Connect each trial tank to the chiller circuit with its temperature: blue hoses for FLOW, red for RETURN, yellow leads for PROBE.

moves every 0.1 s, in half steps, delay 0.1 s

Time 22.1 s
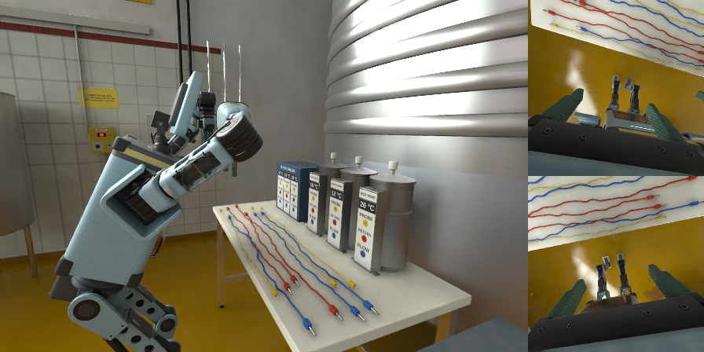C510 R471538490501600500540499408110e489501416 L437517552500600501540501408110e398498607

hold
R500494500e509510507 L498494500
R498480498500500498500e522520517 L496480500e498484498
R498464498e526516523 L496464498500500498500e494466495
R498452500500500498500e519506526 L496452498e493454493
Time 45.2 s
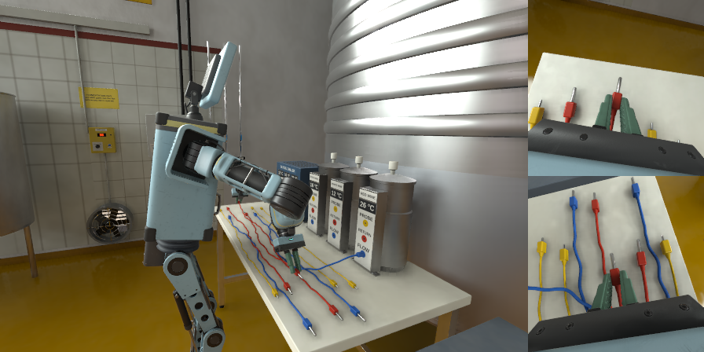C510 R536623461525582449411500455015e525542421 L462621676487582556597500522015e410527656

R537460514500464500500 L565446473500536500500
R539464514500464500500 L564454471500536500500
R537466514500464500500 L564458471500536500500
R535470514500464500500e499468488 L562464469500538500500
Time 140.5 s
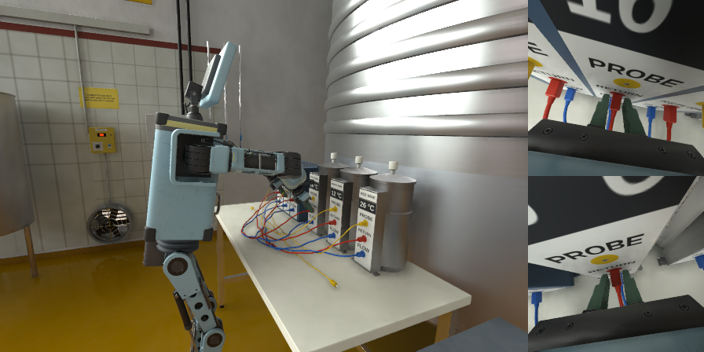C510 R567602572553583520536500407024e529529488 L539602644553582520536500407024e441525649

R473470485 L477470491500498500500e479478510
R454458465500506500500 L459462491500488500500
R442458441498512500500 L447462492500478500500
R444466423498522500500 L442470498500470500500
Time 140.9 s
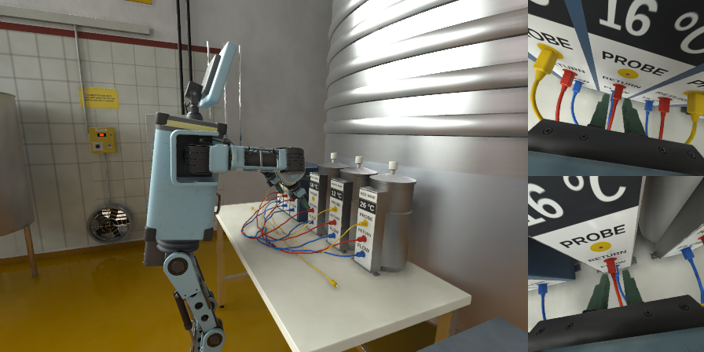C510 R560595566554582519533500406024e531525484 L532595643551583524542500409024e437521651

R451476412500530500500 L443476502500468500500
R460486405500534500500 L447484506500468500500
R468494402498536500500 L449490508500466500500
R476500403498538502500 L449494510500466502500
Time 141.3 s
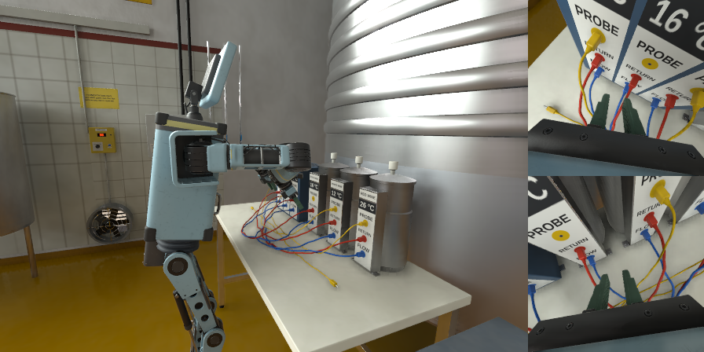C510 R550590547557582507512500401024e535519473 L520590643545582535563499422024e429520654

R480502405498538502500 L448498512500468502500
R486504408498538500500 L450500513500468500500
R490508408500538500500 L452504517500466500500
R494510411500538500500 L454506519502466500500
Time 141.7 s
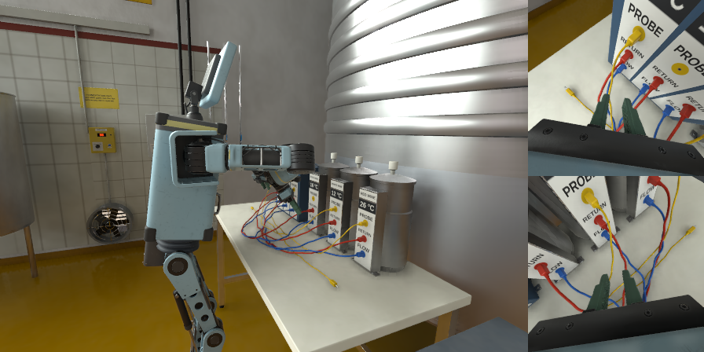C510 R546590524556582489480500402024e536520459 L507590647532582546582499443024e424521655

R498512411498536500500 L456508519502468500500
R501512414498536500500 L457510521500468502500
R503512414500536500500 L457512521500466502500e494498501
R507514414500536500500 L459516524500466500500
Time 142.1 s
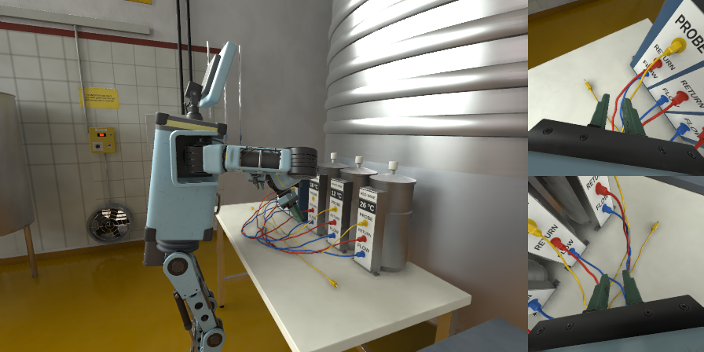C510 R546593504551582474454500411024e536522447 L497592651519582553594500466024e422521655

R509518415498536500500 L461518524500468500500
R513520415498536500500 L463522528500468500500
R517518417500536500500 L464522530500466500500
R521522416500536500500 L468524531500466500500
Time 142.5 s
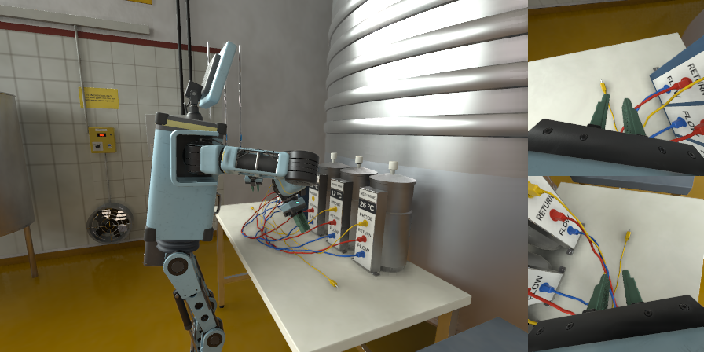C510 R549596488543582462434500425024e534524438 L490596657507582556599500487024e420523656

R525526414500536500500 L470528531500468500500
R531530415500536500500 L476532532500468500500
R539536416500534500500 L480538532500468500500
R545544422500532500500 L487544531500468500500
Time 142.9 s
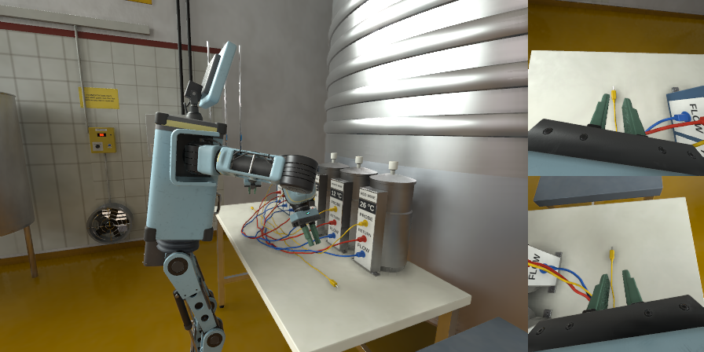C510 R555603469531582452416500446024e530526425 L484603664493582556599500513024e421525655

R550548433500530500500 L493550529500468500500
R548554451500518500500e500516502 L501554526500476500500
R543556471 L508554521500486500500
R530542487 L507542513500494500500
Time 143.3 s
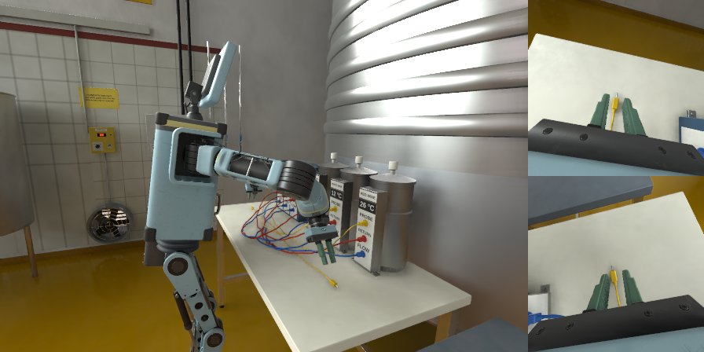C510 R566614455521582447407499462024e528530422 L483614670481582554594500533024e426530654

R514522498 L506524505
R504510500 L504510500500500500500
R500506500 L500504500
hold
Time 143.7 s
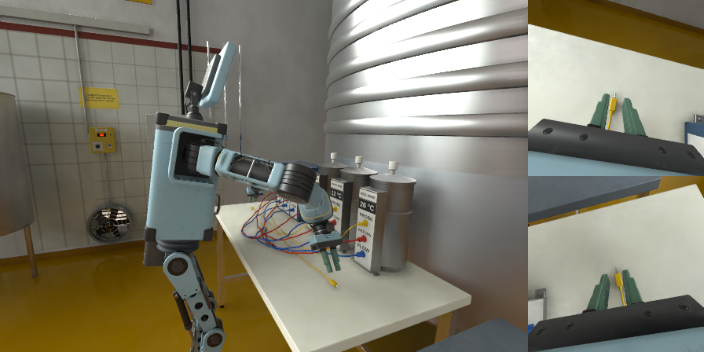C510 R569619454522582447408500462024e528533424 L484619671480582553594500535024e430533652

R502500502
hold
R500500500
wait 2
R498508502500500500497 L500508498500500500497
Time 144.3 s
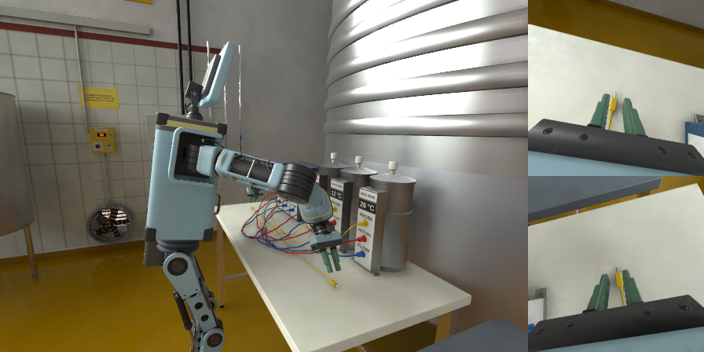C510 R569619455522582447408500462024e529533424 L484619671480582553594500535024e430533652

R498518504 L503518494
R498530504498498500500 L503530494
R498536502 L503536494502502500500e517512492
R500536500500498500500 L500538496
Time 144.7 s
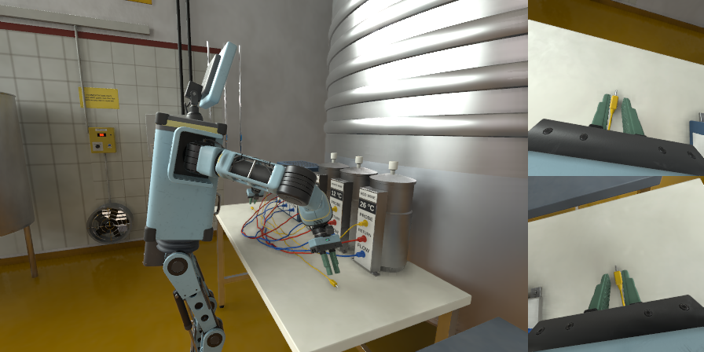C510 R568623455522582447408500461021e529535425 L485623670480582553594500535021e431535651

R500532500 L502532498
R500524500 L500524502
R500514502 L500514500
L500506500
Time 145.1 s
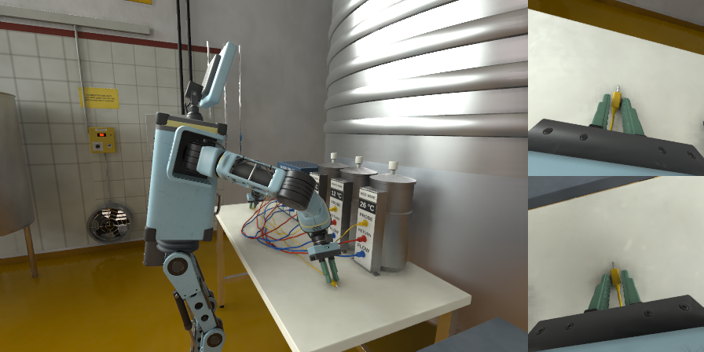C510 R568630455522582447408500460021e529539428 L485630670480582554594500534021e434538650

hold
hold
R500500500500500500479 L498500500500500500479
hold
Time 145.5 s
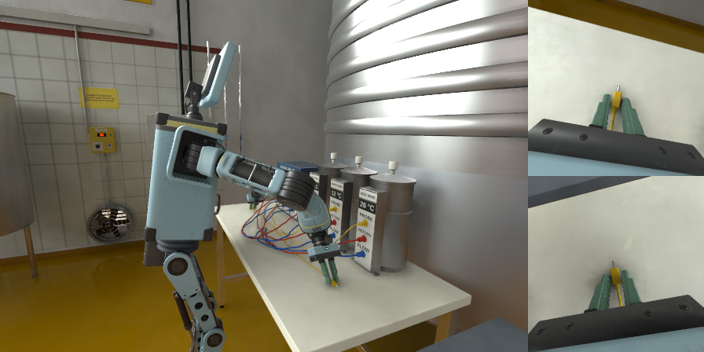C510 R568631455523582447408500460021e529539428 L485631670480582554594500534021e435539650

L500500500
hold
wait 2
R498480496 L498482500
R497458494500498500500 L496464500500504500500
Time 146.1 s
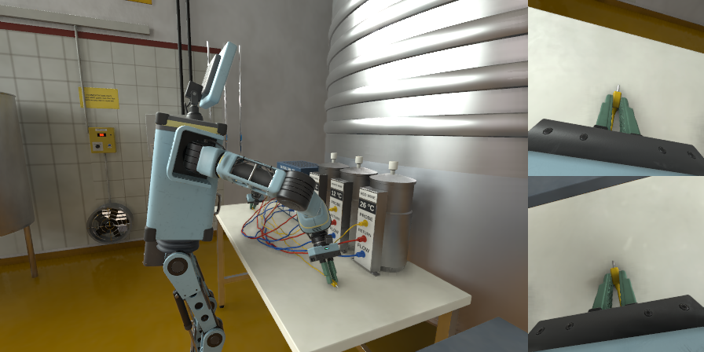C510 R568630455523582447408500460013e529539428 L484630670480582554594500534013e434539650

R491434487500490500500 L492446501500514500500
R484416482500480500500 L486440500500526500500
R479406488500474500500 L484438500500530500500
R476408499498470500500 L484442500500530500500
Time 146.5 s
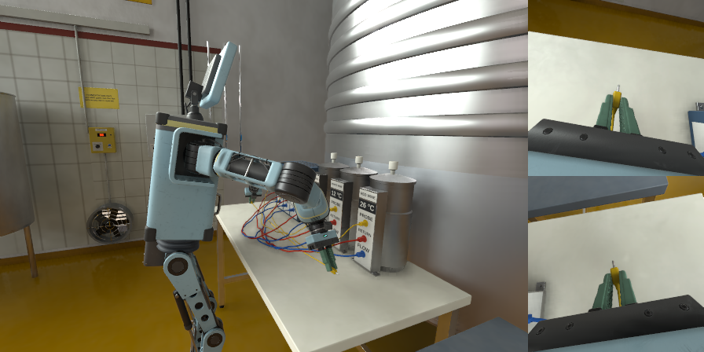C510 R565611453530582452415500448013e525528416 L482616669490582556598500518013e424531654

R476414519498468500500 L486446500502532500500
R476422540498466500500e495462487 L490448499502532500500
R478436558498466502500 L492450495502530502500
R480446570500466502500 L497450492500532502500
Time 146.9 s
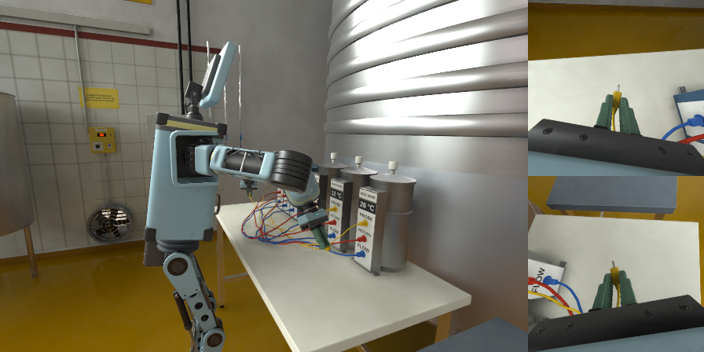C510 R560596459540582459428500430013e523522411 L480606668502582557600499497013e414526656

R483458579500464500500 L501452488500532500500
R483466583500464500500 L506454485500532500500
R485472585500466500500 L510456481500532500500
R489476585500466500500 L515458477500530500500
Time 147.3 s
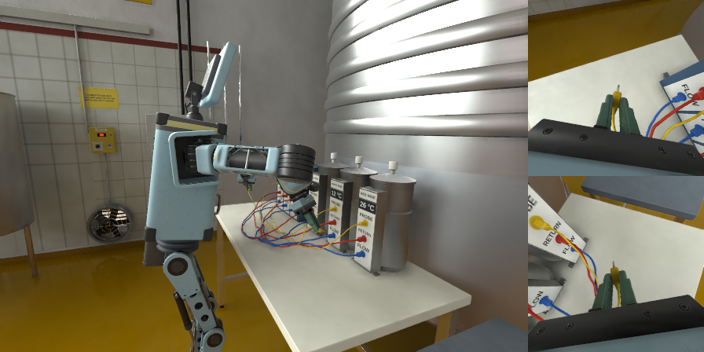C510 R556587476549582471449500414013e527518417 L481595665516582555596500472013e404523657

R489482585500464502500e521484551 L521462476500530500500
R489484585502464502500e519484550 L525466473500532500500
R490484587502466500500e518488552 L529470471500532500500
R490490589500466500500e516492556 L532474469500532500500
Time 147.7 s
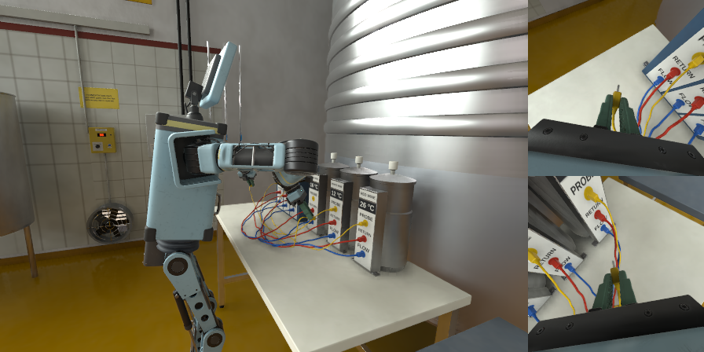C510 R553583495555582485474499403013e532515428 L486587659529582550587500450013e400521656

R492490592500466500500e514492558 L538476468500532500500
R492492594502466500500 L540480468500530500500
R492496596502464500500 L542488466500532500500
R493494598502464500500 L546486467500532500500e520490502
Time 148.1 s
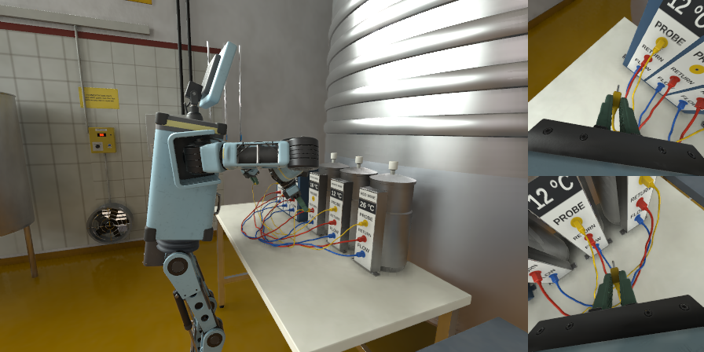C510 R551581516557582499500499400013e535514442 L494583652540582542572500431013e401520657

R493496602500466500500 L548490467500532500500e528488501
R495498602500468500500 L550494467500530500500
R497502602502470500500 L554498470500530500500
R501504603502472500500 L558500468498532500500
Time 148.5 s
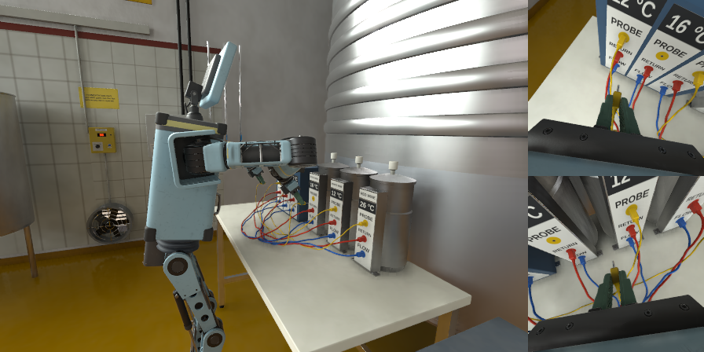C510 R550580538555582514525499403013e536513456 L505581645548582531554500416013e407518657

R505506599500482500500 L566504469498528500500
R510508596 L572508472500522500500
R517512586 L572516482
R524514571502500500500 L565518491
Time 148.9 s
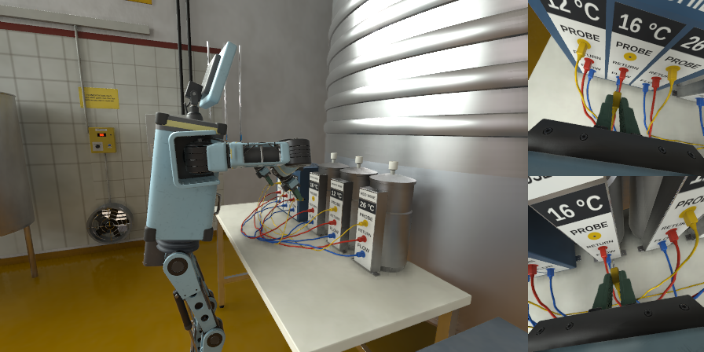C510 R551582560553583519536499407013e535516473 L519582638553582521537500407013e419517656

R521512545 L544514499
R516508520 L522506502
L508502501500502498500
R502500500 L502502500
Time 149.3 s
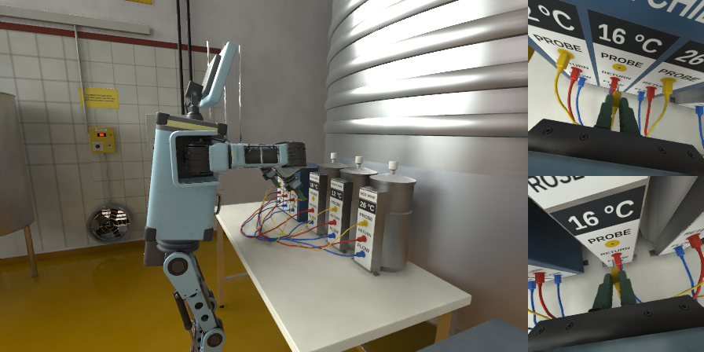C510 R555585569553583520536500407013e532519483 L528585638553582521537500407013e429518654

R502502500
hold
hold
hold
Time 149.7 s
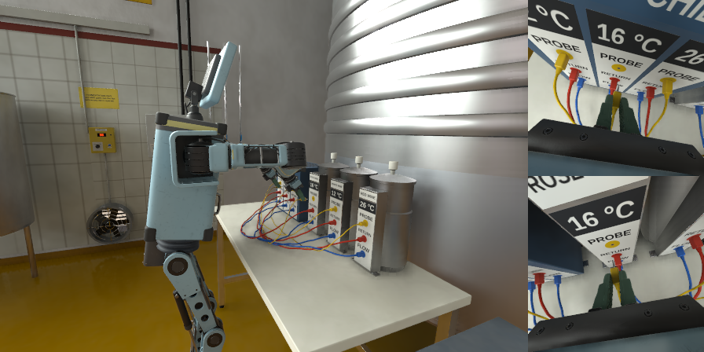C510 R555585569553582520536500407013e532519483 L528585638554582521536500407013e429519654

hold
R516498502 L513498511e512492497
R532500503 L526498519500498500500
R534500506500498500500 L528498517
R526498505 L523498513
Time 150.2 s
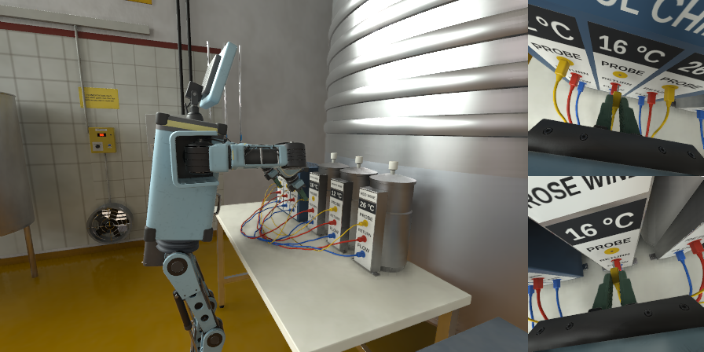C510 R560585569553583520536500407013e532520483 L532585641554582521537500407013e432518653

R517500506 L517500510
R511500505 L513500506
R511500505 L511500505
R513500506 L511498505
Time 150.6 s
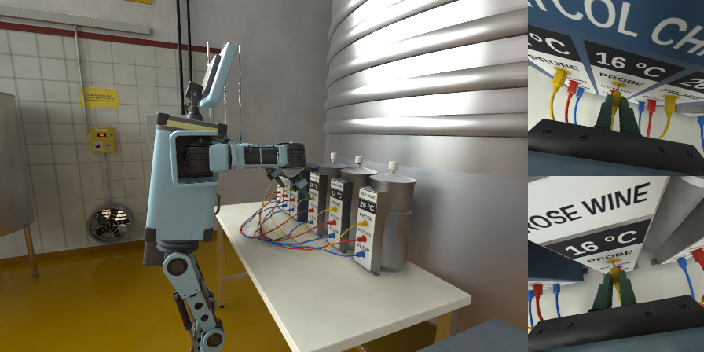C510 R563585570553582520536500407013e532520484 L535585643554582521537500407013e434518652

R512500503 L511500505500500500500
R512502503 L511500505
R510502503 L510500505
hold
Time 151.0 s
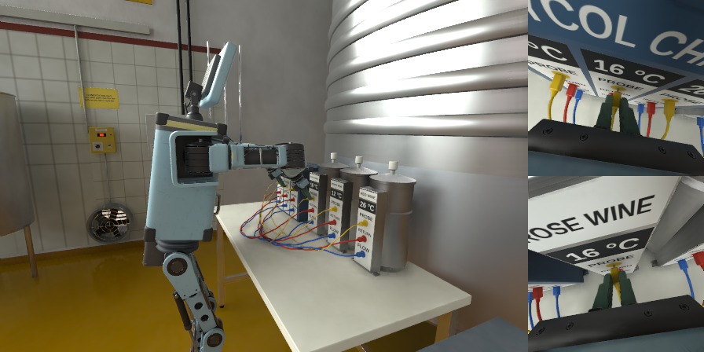C510 R565585571552583520536500407013e531520485 L537585643553582521536500407013e436518652

hold
R512500503 L510500505
R517500506502500498500 L515500506500500498500
R521502508502500496500 L519500508502500496500
R525502509 L523500511
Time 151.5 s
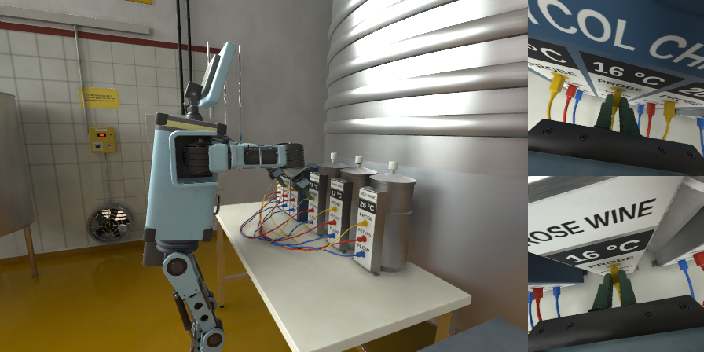C510 R565585571552583520536500407013e531521485 L537585644553582521537500407013e437518652

R527502511 L527500511
R531500511502500496500 L529500511501500494500
R535500512503500494500 L533500514
R537500514 L535500514
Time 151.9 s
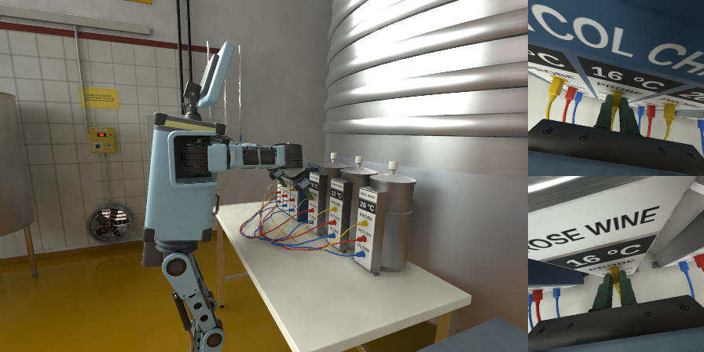C510 R566585572552583520536500407013e531521486 L538585644554582521537500407013e438518651

R531502511 L531500511
hold
hold
R519502506 L517500506500498496500
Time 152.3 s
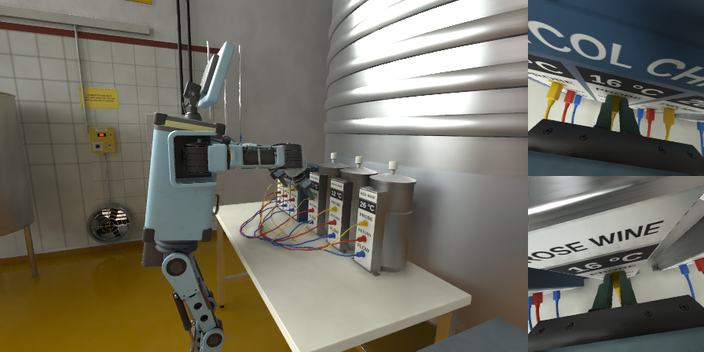C510 R568584572553582520537499407013e531521487 L540585645554582521536500407013e439519650

R513502506502500498500 L512500503500498498500
R506500503502500500500 L504500500
R500500500 L500498500500500500500
R498500498 L496498498
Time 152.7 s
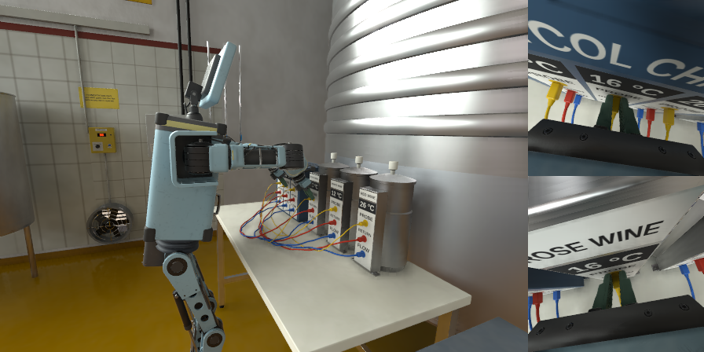C510 R568584572553582520537499407013e531521486 L540585645554582521537500407013e438518651

R496500498500502502500 L494498497
hold
hold
R496500498500500500517 L494498497500500502517
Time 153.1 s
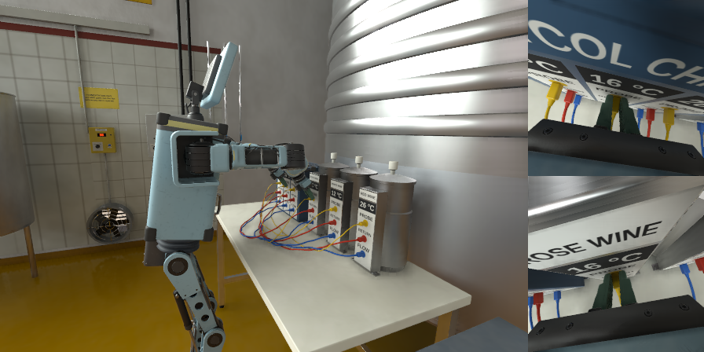C510 R568584572553583520536500407013e531520486 L540585645554581521537500407013e438518651

hold
hold
R498500500
R498498500 L498500500
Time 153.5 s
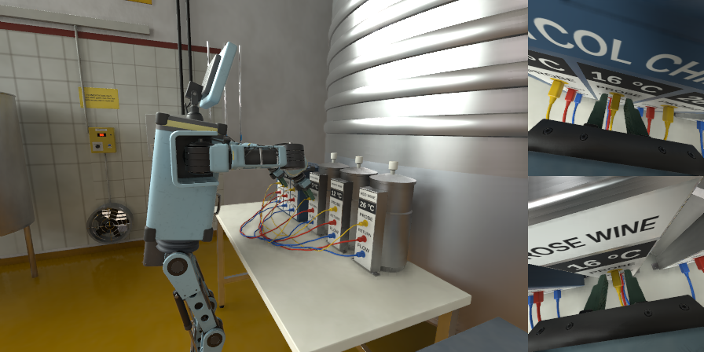C510 R567584572553582521536500407030e531520485 L539584644553582521537500407030e437518651

R488488497 L489490495
R473474489 L473474489
R452460481 L452458481
R434450475500500500511 L436452475500500500511
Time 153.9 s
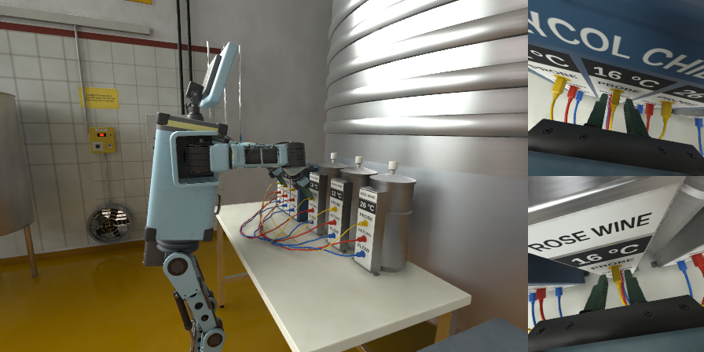C510 R563581570553582520536500407030e532517482 L535581643553582521537500407030e432516653

R426450474 L429450472e436478515
R425454472498500500523 L423456469500500500525e434482513
R423458469 L421460469e432490511
R421462471500500502522 L421464469500500502522e437496507
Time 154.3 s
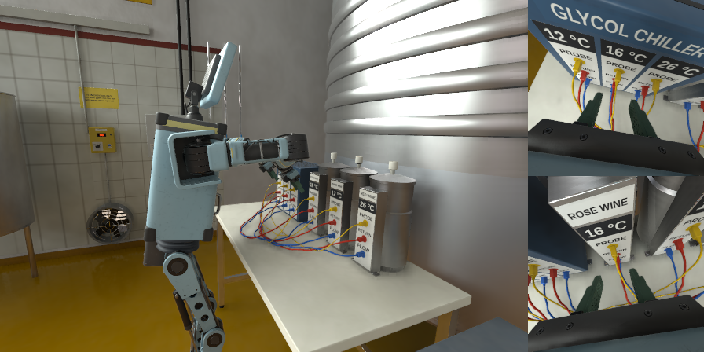C510 R547570564553582520536500407059e533509477 L519570636554582521537500407060e417513656

R426464474 L429464472e439496505
R438470475500500500506 L438470475498500500506
R458480483 L458482483
R475488491 L477490491
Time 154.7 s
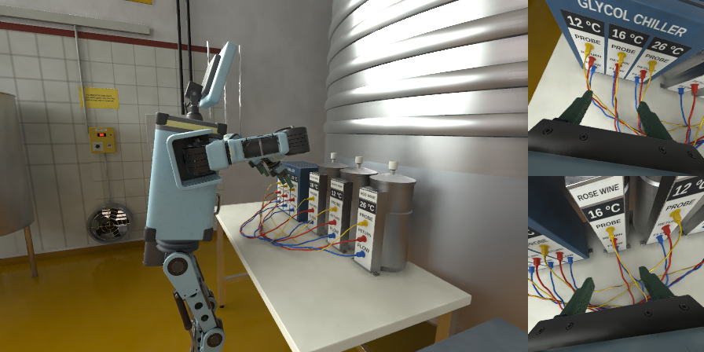C510 R533564559553582521537500407079e533505476 L505563631554582521537500407080e408512657

R490496497 L490496497
L498498500
hold
hold
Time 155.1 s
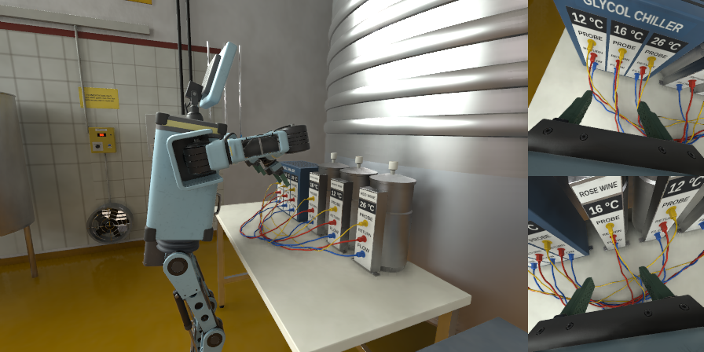C510 R530562557553582521537500407079e533504476 L502562630554582521537499407080e405513657

hold
hold
hold
hold
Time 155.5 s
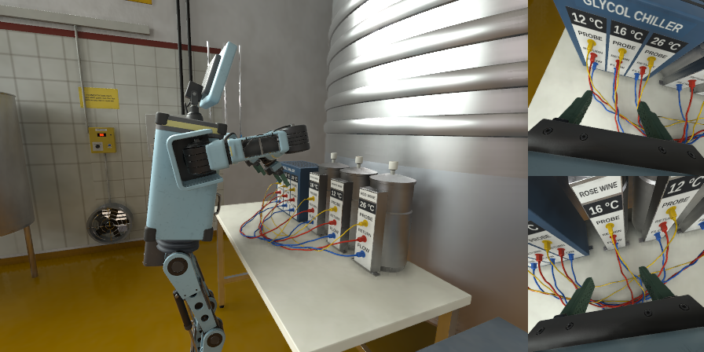C510 R530562557553582521537500407079e533504476 L502562630554582521537499407080e405513657

hold
hold
hold
hold
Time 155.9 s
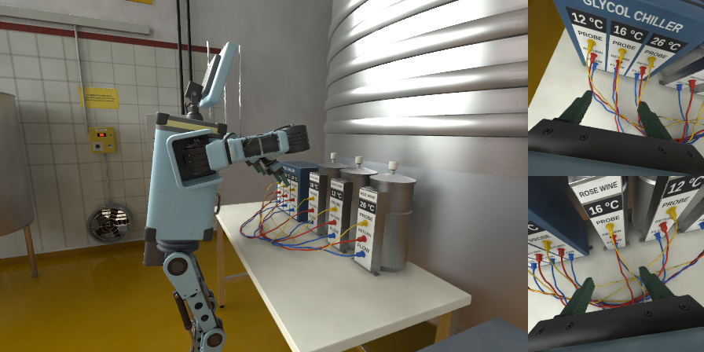C510 R530562557553582521537500407079e533504476 L502562630554582521537499407080e405513657

done
